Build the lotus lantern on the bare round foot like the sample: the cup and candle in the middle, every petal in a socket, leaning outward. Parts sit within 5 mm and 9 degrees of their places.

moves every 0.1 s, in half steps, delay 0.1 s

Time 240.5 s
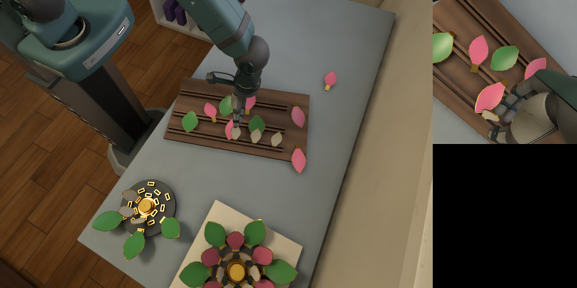C567 R509645331487580441516560578018t515530624i521563625m504563625e452527360

R501532506
R503538505500502500500
R502536499
R500532496
R497528495
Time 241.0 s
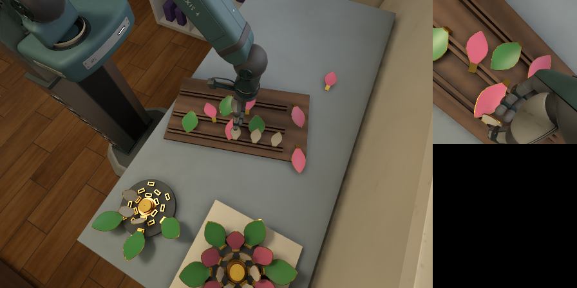C567 R509652331487580441517560578018t515530624i521563625m504563625e455531360

R498516496
hold
hold
Rt500506500i500496500m500496500
hold
Ri500496500m500496500
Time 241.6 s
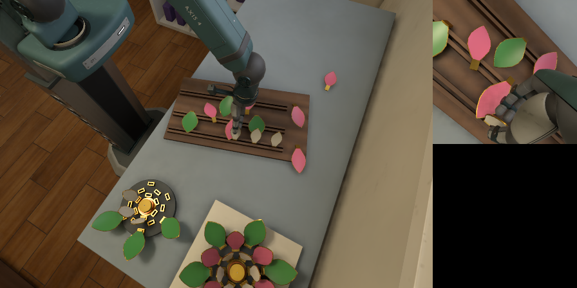C567 R509656330487580441517560578017t515531624i521563625m504563625e456533359

Rt500505500i500496500m500496500
Rt500505500i500496500m500496500
Ri500495500m500496500
Rt500505500i500495500m500495500
Rt500503499i500499500m500500499
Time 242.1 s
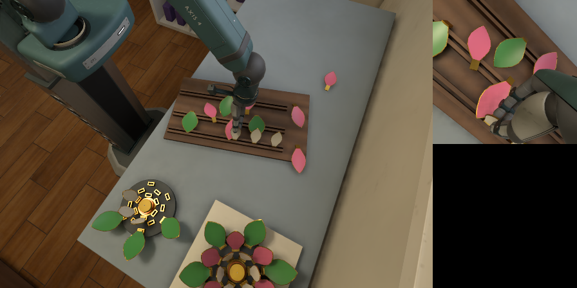C567 R509656330487580441517560578003t515538625i521557626m504557625e456533359

Rt500507497i499497498m500499499
Rt501509496i499496497
Rt500509497i499494498m500496499
R500496500t500506498
R500490500i500493498
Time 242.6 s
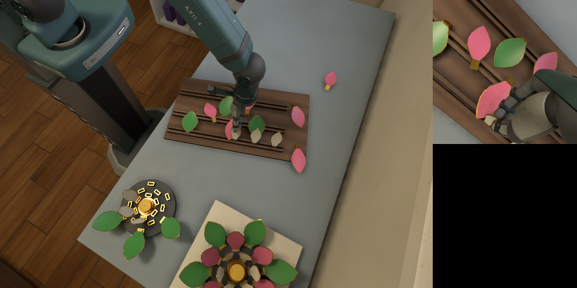C567 R509656330487580441517560578001t516541624i521556625m504557625e456533359

R500482500m500496498
R499478498
R499476498
R499476498
R500484500i499496499
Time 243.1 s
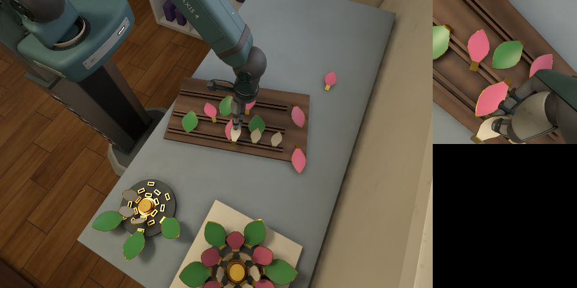C567 R509651330487580441517560578000t515541624i521554625m504555625e454530359

hold
hold
hold
R497474495500504500500
R490448485500510500500
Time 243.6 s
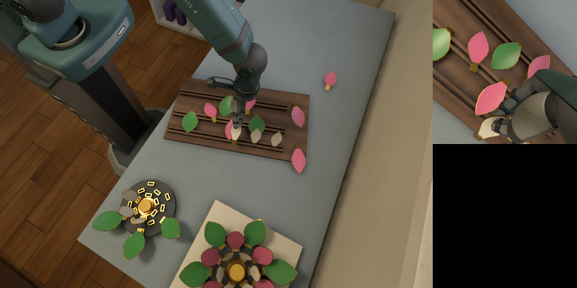C567 R509649330487580441517560578000t515541624i521555625m504555625e454529360

R470430464500528500500
R450430438500548500500
R436440416500564500500
R430458403501574502500
R426474396501580502500
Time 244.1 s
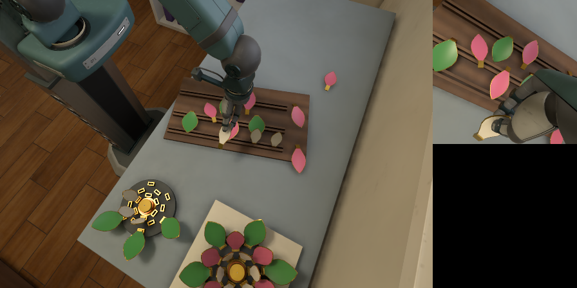C567 R499633318469580448542560568000t515541624i521555625m504555625e444520355

R424482391500584500500
R424490388500586500500
R426498387500586500500
R431504383500586500500
R433508384500584500500
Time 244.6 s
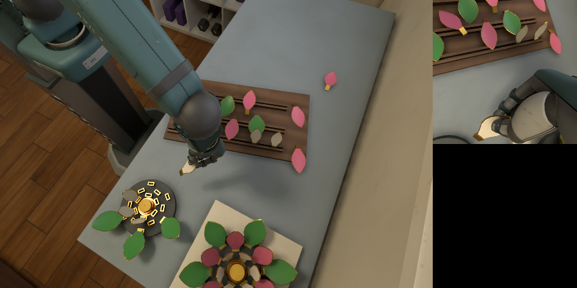C567 R478629291442580485577560520000t515541624i521555625m504555625e434521340

R439514390499578498500
R447520397499572498500
R456530410500562500500
R463538424500550500500
R475548448497532499500
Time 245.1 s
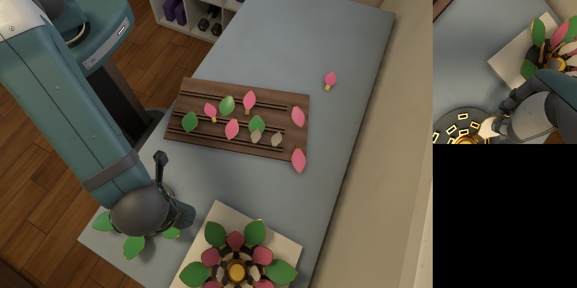C567 R463633264445579527572561466000t515541624i521555625m504555625e427533323

R486554469497518499500
R494552488500508500500
R496544500
R494532505
R492524506
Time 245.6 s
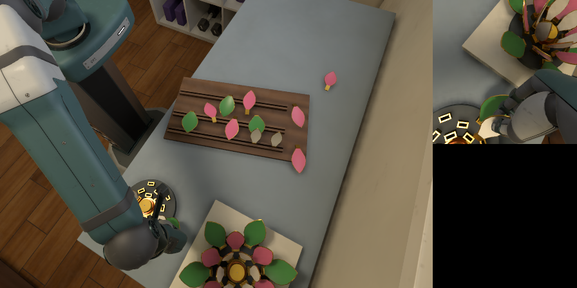C567 R459646256451579536565561454000t515541624i521555625m504555625e426543315

R490520507
R492516506
R496508505
hold
R500500500
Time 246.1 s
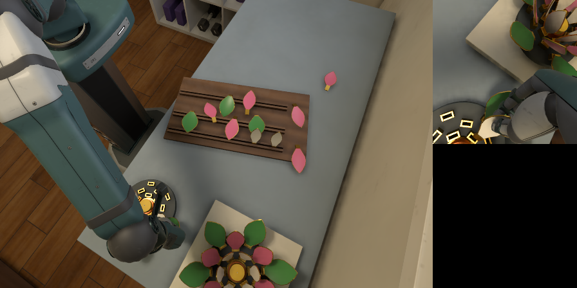C567 R457651258451579535565561454000t515541624i521555625m504555625e426544315

Rt500505499i500494498
hold
R504504498
R507508496
R504512500
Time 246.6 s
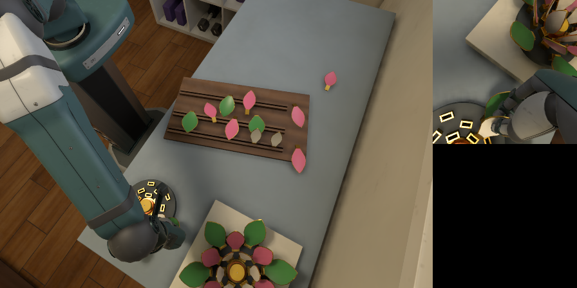C567 R458652258451580535565561454000t515540624i521554625m504555625e426544315

R497512504
R494510505
R491508505
R493504504
R493502504i500497498m500499499
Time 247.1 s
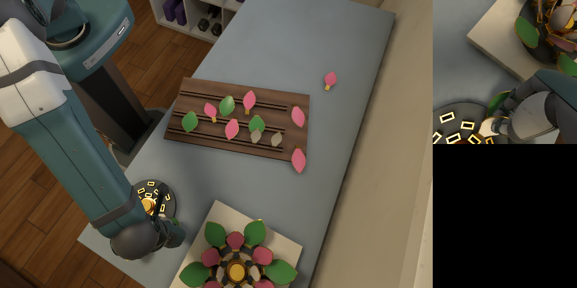C567 R457654259451580535565561454000t515540624i521554625m504555625e426545314

R492498506t500504499i500498499m500499500
R488492508
R487490509
R485490510
R485492510
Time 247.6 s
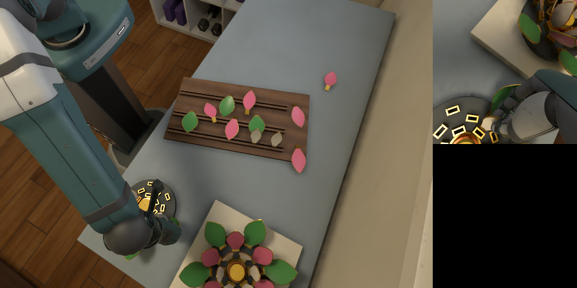C567 R454653260451580535565560454000t515540625i521555625m504556625e425542315

R485494510
R487498509
R488502508
R492506506
R495508503
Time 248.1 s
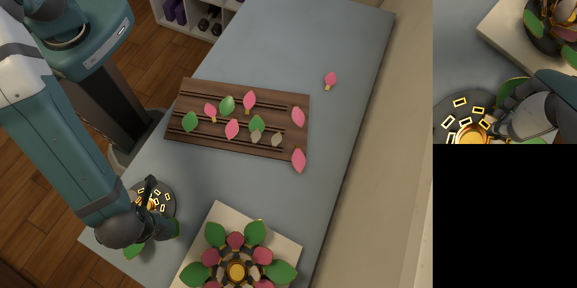C567 R451652262451580535565560454002t515539625i521555625m504556625e423539316

R496506502t501507498i500495499m500497499
Rt501508497i500495498
Rt501509497
Rt500509497
R498500501
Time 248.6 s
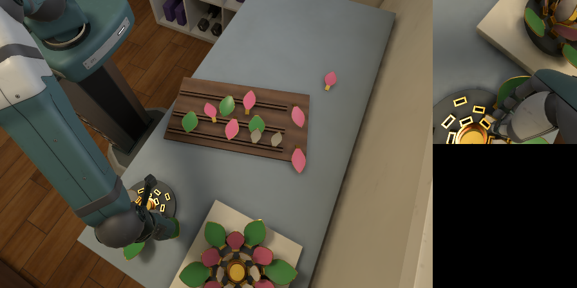C567 R451653263451580535565560454000t516539624i521554625m504556625e423539316

R498488501
R500474500
R511476495500500500500
R524488485
R534500478
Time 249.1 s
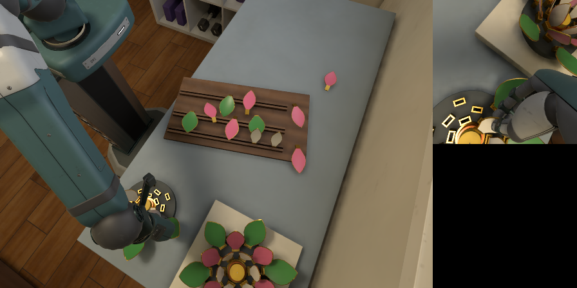C567 R452649262451580535565560454000t515542624i521554624m504555625e423537317

R536506477
R522506486i499496499
R507502496
hold
hold
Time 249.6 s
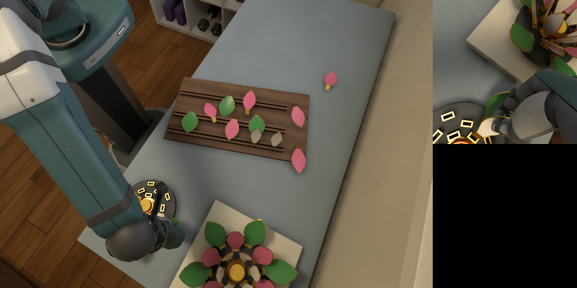C567 R458650258451580535565560454000t515541624i521554625m504556625e426543315

R498504496
R495506496500502500500
R493508495500504500500
R495508494500504500500
R495510498
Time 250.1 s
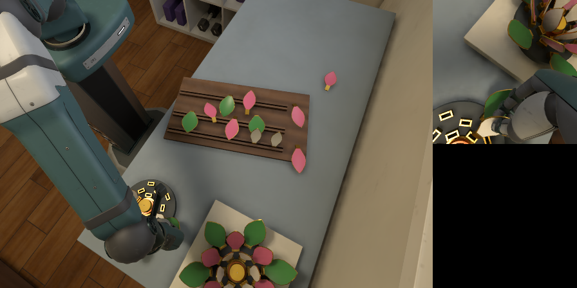C567 R457651257452580536564560453000t515541624i521554625m504556625e426544315

R495510503
R492510506
R492508506
R494506505
R496502505
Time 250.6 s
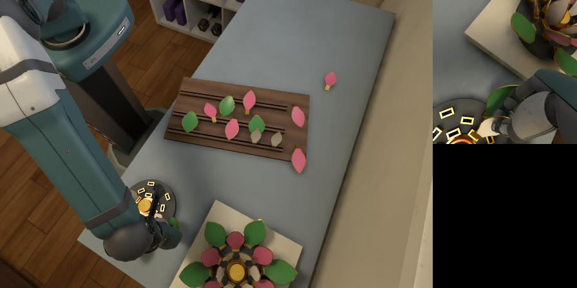C567 R455654258452580536564560452000t515541624i521554625m504556625e425544314

R492496506
R489494510
R488492511
R486494512
R484496513
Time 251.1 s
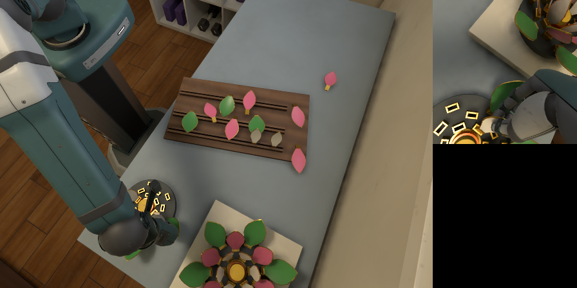C567 R453652260452580536564560452000t515541624i521554625m504555625e424541315

R486496512
R488500511500502500500
R489502510
R493506508500500500500
R496508505
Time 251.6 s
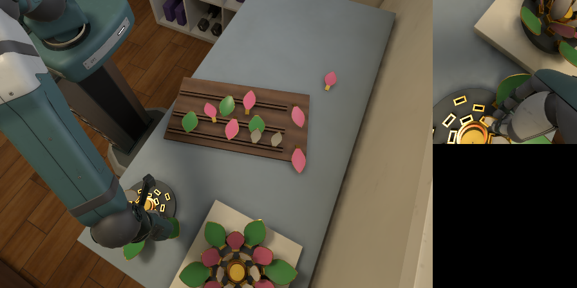C567 R450652263452580536564560452000t515541624i521554625m504555625e422538317

hold
hold
R499502503
hold
Rt501505499i500497499
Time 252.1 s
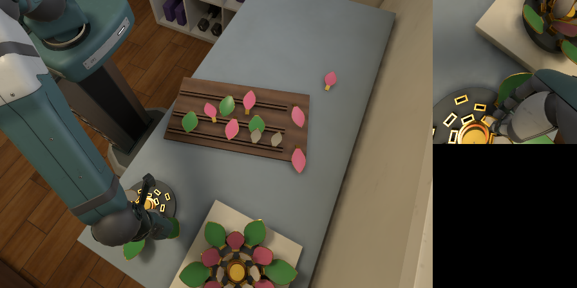C567 R449653263452580536564560452000t515540624i521554625m504556625e422538317

Rt500502500i500499500m500499500
Rt500499500i500501500m500501500
Rt500498499i500503500m500503500
Rt499496499i500505500m500506500
Rt499493500i500507500m500506500
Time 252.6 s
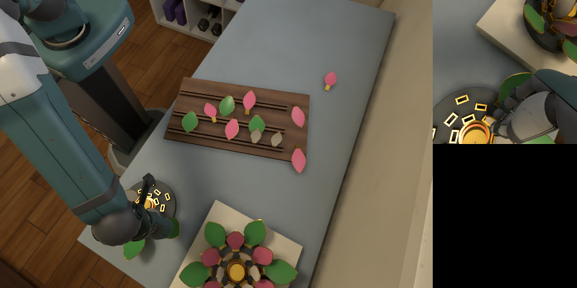C567 R449653263452580536564560452004t515538624i521556625m504557625e422538317

Rt500495500i500504500m500503500
hold
R501496497t500497500i500502500m500502500
R504478495
R509458495t500498500
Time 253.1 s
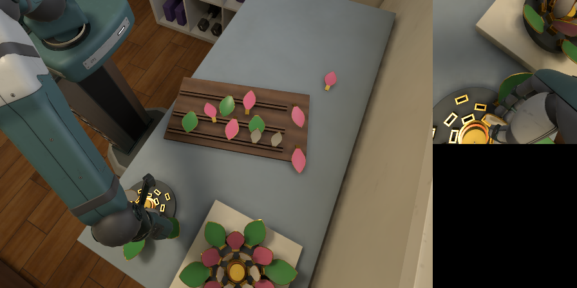C567 R449652263452580536564560452015t515532624i521562625m504562625e422538316

R515440503500494500500
R525434518500482500500
R552448554500458500500
R578466586500432500500
R593482603500418500500
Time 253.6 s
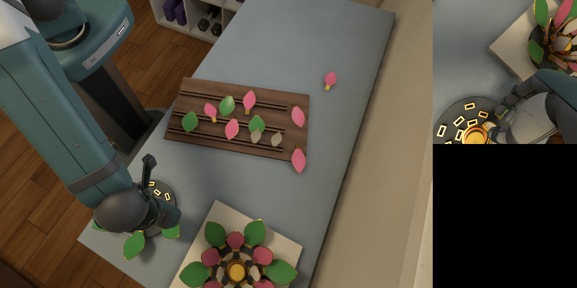C567 R458638270445580524573560467018t515530624i521563625m504564625e424530323

R598490603501416502500
R598496598501416502500
R600498595500416500500
R600500595500418500500
R601502592500422500500
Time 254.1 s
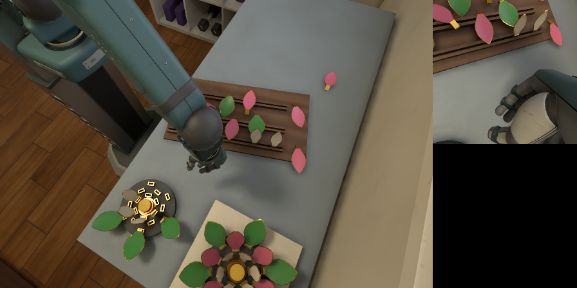C567 R484636295444580479575560527018t515530624i521563625m504564625e437524339

R601502587500424500500
R602502585500426500500
R602502585500428500500
R598506582500430500500
R591510577500438500500
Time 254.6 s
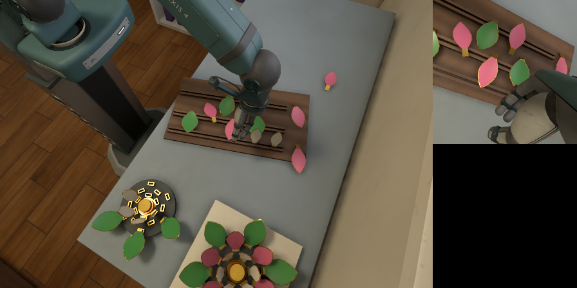C567 R512637317470580448540560569018t515530624i521563625m504564625e450529352

R580518564500448500500
R547532534500468500500
R514542506
R499530494
hold
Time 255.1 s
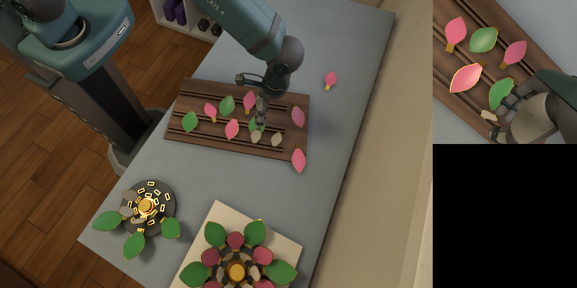C567 R525644327487580441516560578018t515530624i521563625m504564625e459538359

hold
hold
R499516503
R501532506
R501538506
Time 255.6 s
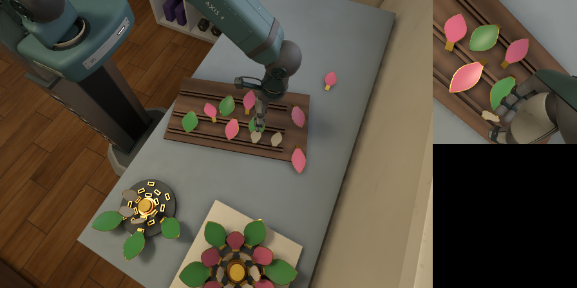C567 R525647327487580441516560578018t515530624i521563625m504564625e460539359

R500536500
R498532496
R499528494
R500516496
R499506498
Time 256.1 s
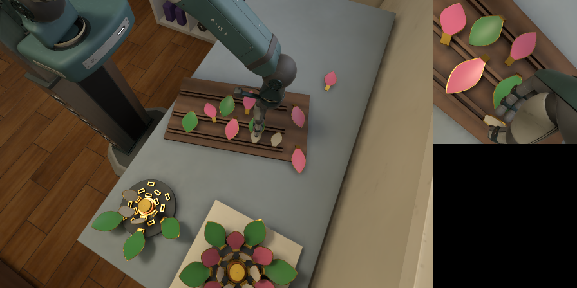C567 R525655327487580441517560578018t515530624i521563625m504564625e462544358

hold
Rt500505500i500496500m500495500
hold
R500500500500502500500i500495500m500495500
Rt500504500i500495500m500495500
Rt500504500i500495500m500495500
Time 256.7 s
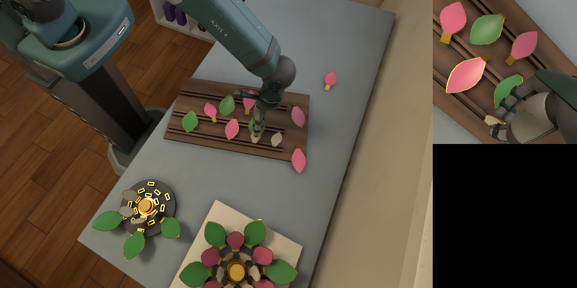C567 R525656327487580441517560578009t515535624i521559625m504559625e462545358

Rt500504500i500495500m500495500
Rt500501500i500495500
Rt500503499i500498499m500499499
Rt501507497i500496498m500498498
Rt501509497
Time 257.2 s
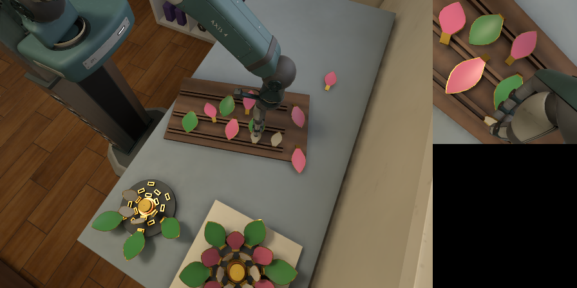C567 R525656327487580441517560578004t515536625i521555626m504555626e462545358

R499498498i499495498m501497499
R499494498t500503500i499496499
R499490498
R500484500t500504499m500497499
R500480500i500497499
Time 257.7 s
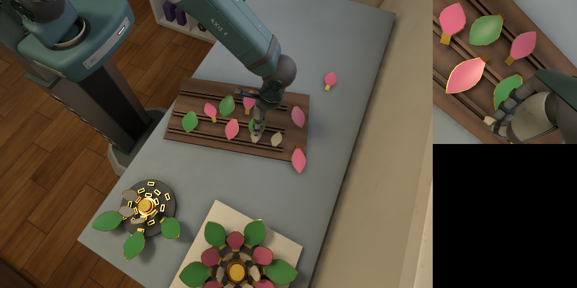C567 R525654327487580441517560578001t516538624i521554625m505555625e462544358

R500476500
R499474498
R500484500i500497499
R500494500t499503499
hold
